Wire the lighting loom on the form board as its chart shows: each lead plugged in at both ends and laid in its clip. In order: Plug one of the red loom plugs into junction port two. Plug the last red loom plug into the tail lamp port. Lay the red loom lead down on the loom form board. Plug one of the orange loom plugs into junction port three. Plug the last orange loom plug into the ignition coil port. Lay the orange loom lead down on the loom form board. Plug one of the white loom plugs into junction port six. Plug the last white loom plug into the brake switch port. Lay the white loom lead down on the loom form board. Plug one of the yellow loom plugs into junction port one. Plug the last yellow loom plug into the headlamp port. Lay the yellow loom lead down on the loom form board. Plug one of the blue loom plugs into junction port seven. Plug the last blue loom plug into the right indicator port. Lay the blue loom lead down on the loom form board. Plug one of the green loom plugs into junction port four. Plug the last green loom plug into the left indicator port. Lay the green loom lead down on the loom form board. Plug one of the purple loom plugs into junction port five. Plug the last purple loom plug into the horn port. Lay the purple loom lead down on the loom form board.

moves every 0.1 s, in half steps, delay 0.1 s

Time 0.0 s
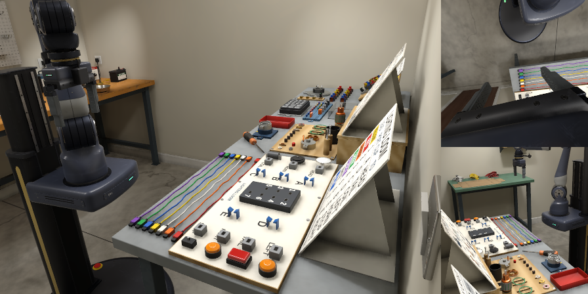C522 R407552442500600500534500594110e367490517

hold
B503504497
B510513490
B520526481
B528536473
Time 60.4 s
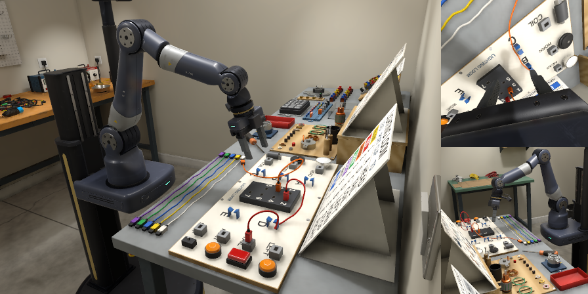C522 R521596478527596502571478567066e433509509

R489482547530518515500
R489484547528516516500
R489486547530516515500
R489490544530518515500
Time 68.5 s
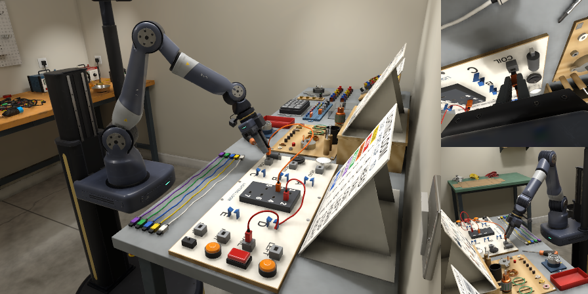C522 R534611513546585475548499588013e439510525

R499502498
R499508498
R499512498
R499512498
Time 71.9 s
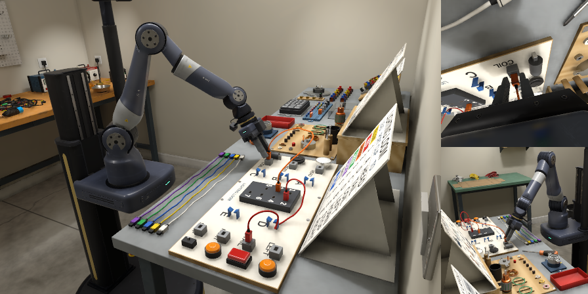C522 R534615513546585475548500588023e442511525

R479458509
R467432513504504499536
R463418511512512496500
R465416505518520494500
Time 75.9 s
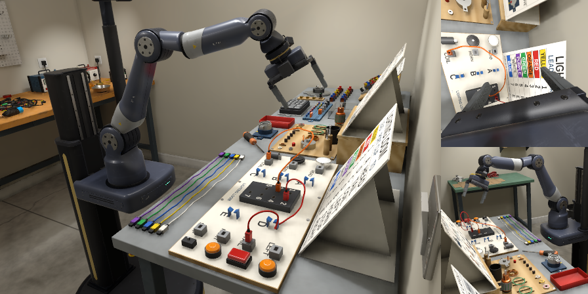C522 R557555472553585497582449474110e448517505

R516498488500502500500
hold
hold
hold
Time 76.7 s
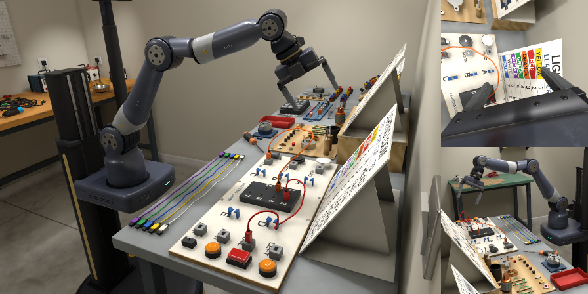C522 R561557470552585502583450473103e454522501

R485554510525476503460
R485560510525474503460
R489558511522476503460
R500560516517484502460
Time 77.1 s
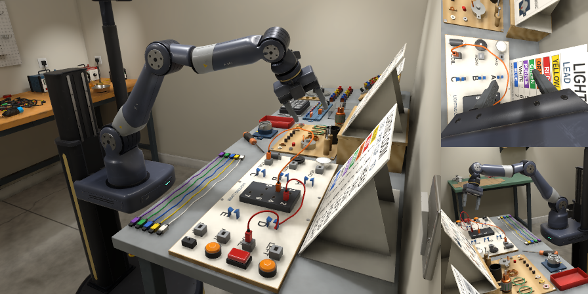C522 R559569471548584526588456480067e456526495

R513558520508492501464
R518548519503496500500
R515534516
R511526511
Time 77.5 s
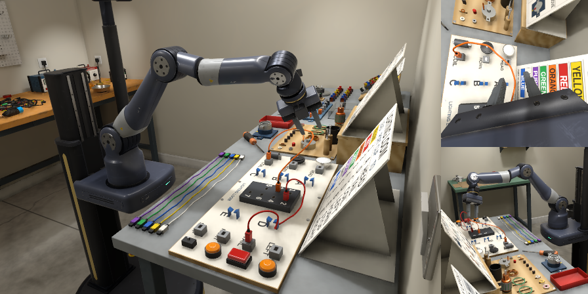C522 R561580475545583534589458483035e460529494

R510522510
R505512506
hold
R497498500
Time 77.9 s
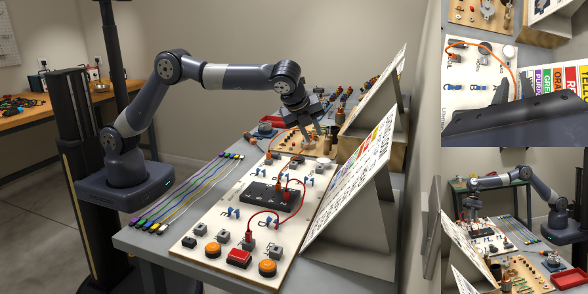C522 R564585477545583534589458483026e461531494

R497498500500500500474
hold
hold
hold
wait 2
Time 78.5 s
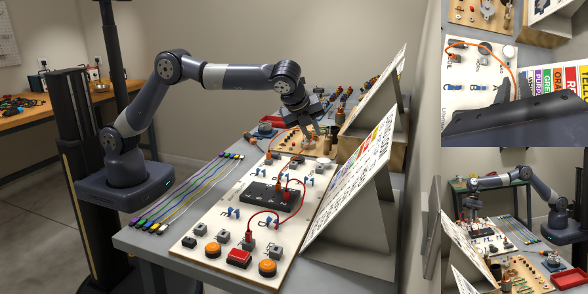C522 R564585477545583534589458483015e461531494

hold
hold
hold
hold
R467510506492498506500
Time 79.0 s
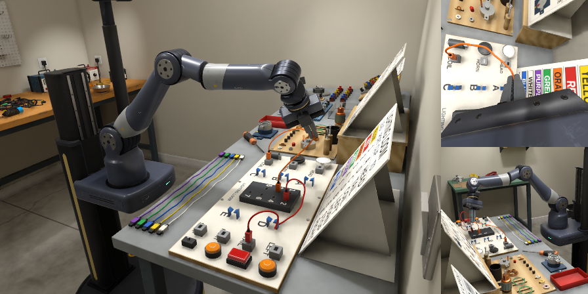C522 R564585477545583534589458483002e461531494

R434522514486496514500
R409528521479494519500
R398534522475492523500
R392536522473494524500
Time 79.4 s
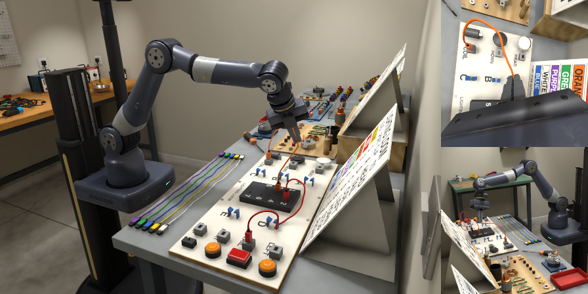C522 R547592481533592523594468492002e452520501

R394538520475498523500
R416540516481510521500
R440540512486524518500
R462538507492534512500
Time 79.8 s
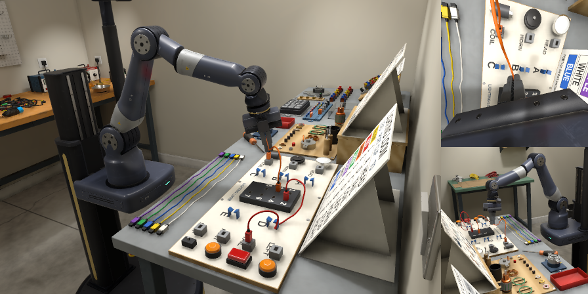C522 R530600484521598508598480491002e444514507

R474534503493536508500
R483532501498536507500
R487532500498538507500
R487532500497538505500
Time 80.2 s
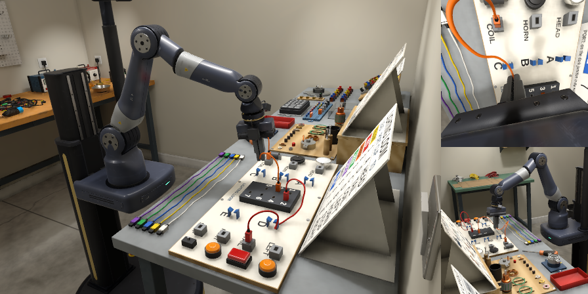C522 R525607485515599500593486466002e443513509

R488528502497536502500
R490526500498534504500
R490524500498532504500
R492518499500524503500
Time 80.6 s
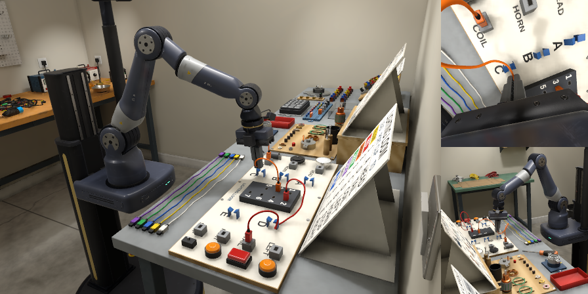C522 R523614485511599494581488443002e445514510

R493512501498516501500
hold
R497500500500502500500
hold
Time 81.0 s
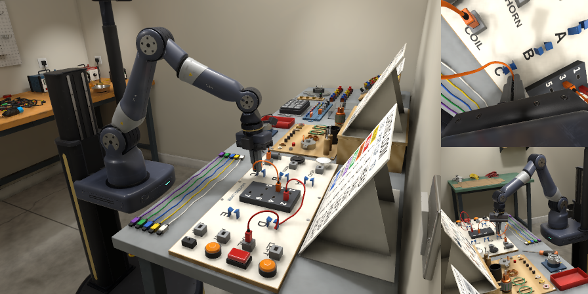C522 R522616485509599493575488435002e447515510

hold
hold
R498506501
R498512501
R498516501
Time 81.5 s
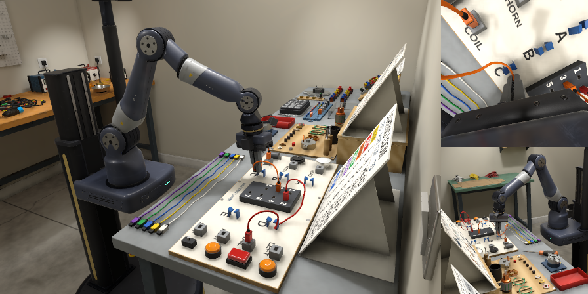C522 R522618485509599493575489435002e447516510

R497518500
R497518500
R497516500
R492510503
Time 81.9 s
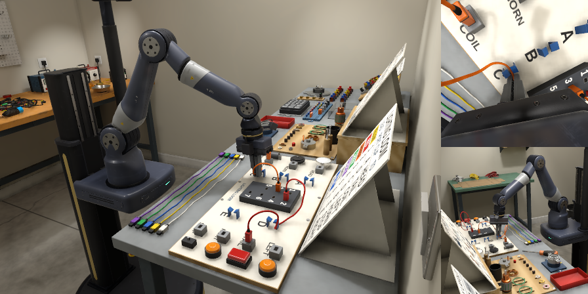C522 R522621485509599493575488435002e449516509

R488504504
R491498505
hold
hold
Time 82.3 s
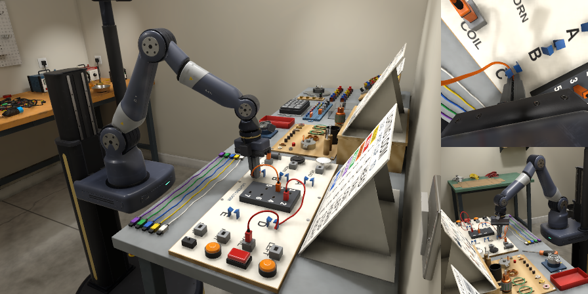C522 R521622486509599493575488435002e448516510

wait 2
R497500500499500498530
hold
R497498500500500500500
hold
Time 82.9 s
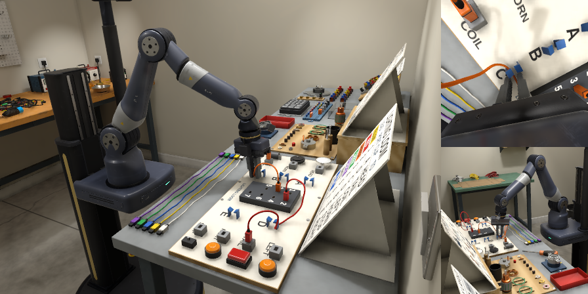C522 R520622486510599492575488435019e448516510

hold
hold
R497486500
R497464502
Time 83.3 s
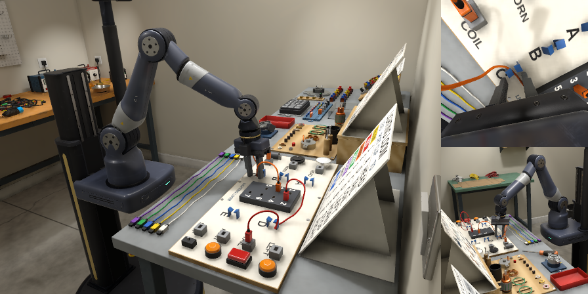C522 R520621486509599493575488435032e447516510

R495448504
R492448503
R494462502
R497482500
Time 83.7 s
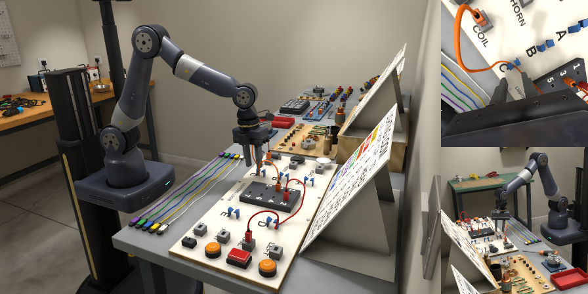C522 R519612487509599493575488435032e442513512

hold
hold
hold
hold
R498474504509496495500
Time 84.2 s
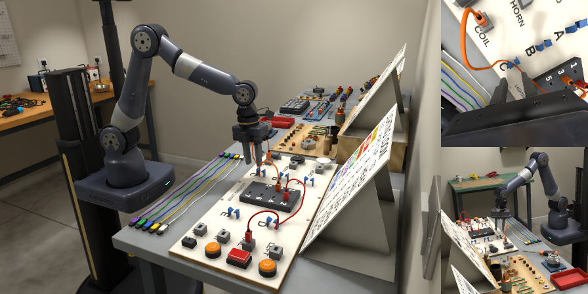C522 R520611487509599493575488435032e442513512

R497446510518492491500
R494426515526490487500
R492424522528488488495
R490434536530488486500
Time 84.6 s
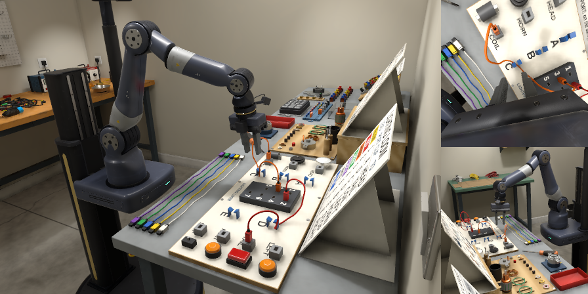C522 R519599489516598507578492438031e437510511

R488448553532488485500
R483466569529488485500
R482480580529486485500
R481494582530486486500
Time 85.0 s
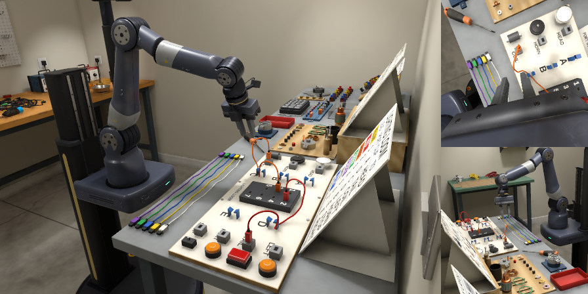C522 R516589504526591533584496445027e427506513

R483510575530488486500
R482526565530488486500
R485542555532486485500
R486558544532488485500
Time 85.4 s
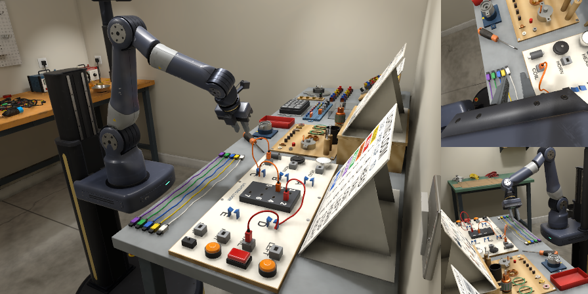C522 R513593517530580553588499452027e425506514

R489568534530488486500
R488574530528488488500
R491570525524490489500
R496560521517492492500
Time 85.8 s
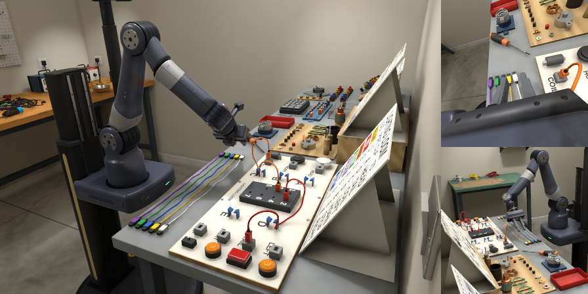C522 R510608525531563571592500460027e436510508

R498548514511494494500
R499526508
hold
hold
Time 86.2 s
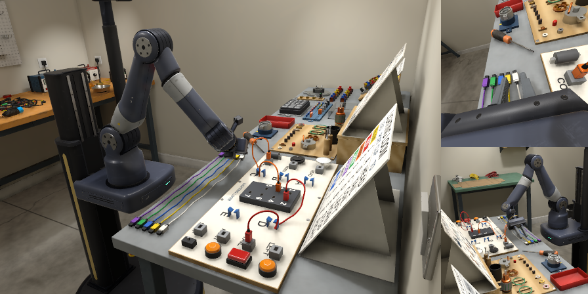C522 R511617528531557576593499463027e446516504

hold
hold
R500512500500500500485
R501524502500498500500
R500526503
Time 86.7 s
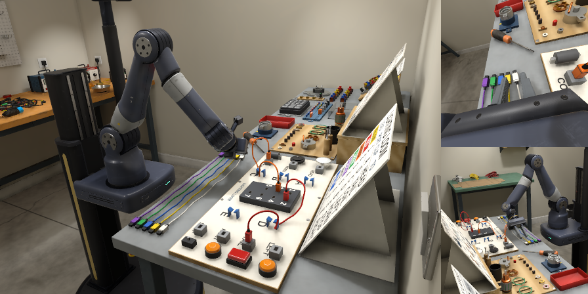C522 R511618528531557576593499463024e446516503

R498520501
R497518500
R502516499
R509510495
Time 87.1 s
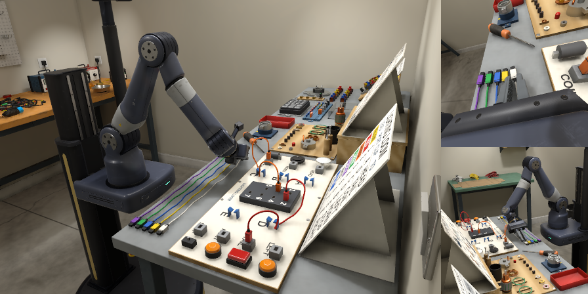C522 R511623528530557576593499464012e451520502

R517504492
R513500494
R504498499
hold
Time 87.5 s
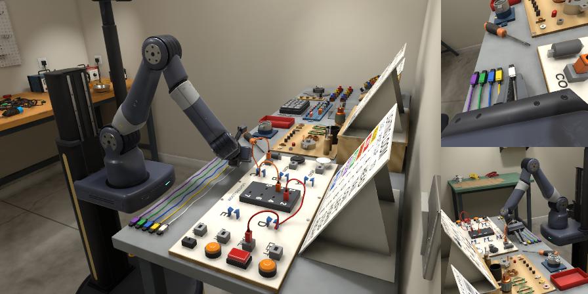C522 R514624527530557576593499464012e452521501

R496498501500500500509
hold
hold
hold
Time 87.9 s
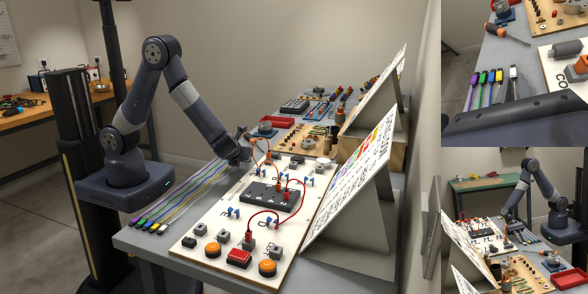C522 R513624527530557576593499464021e452521501

hold
hold
R497500500500510500500
R497500502500520500500
R502498509500516500500
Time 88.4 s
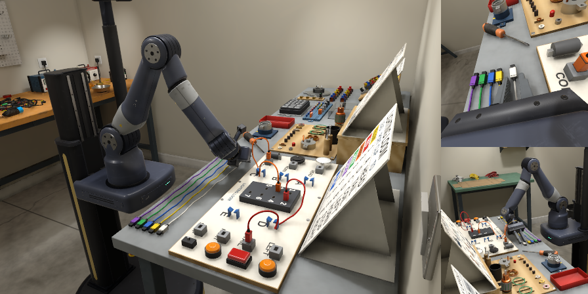C522 R513625527534557575591499460021e452520501

R507498515
R508498519
R506498518
R503498510
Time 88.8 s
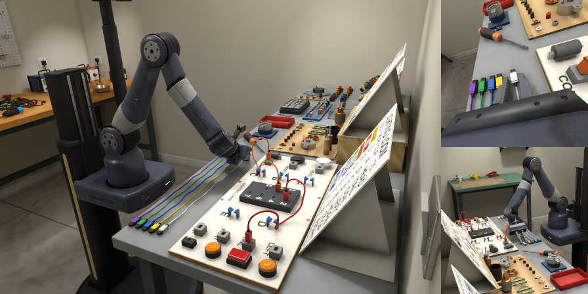C522 R515624531537557573589499455021e451519504

hold
hold
R499500498500500500479
hold
hold
